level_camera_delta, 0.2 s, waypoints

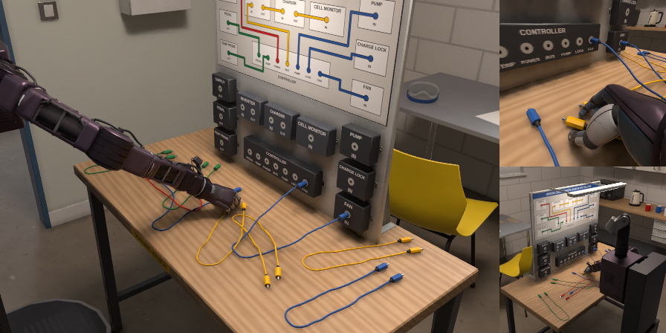R -57 755 1262, 21 77 60, 94 1 -33, 15, tips 13 20 105, 13 59 106, 6 36 62, -9 33 55, -18 33 50. Base. Camera 1568, 0 45 89, 100 0 0

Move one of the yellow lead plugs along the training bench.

R500501500500500500498t500503500i500496499m500500499r500500500l500501500 B500500500
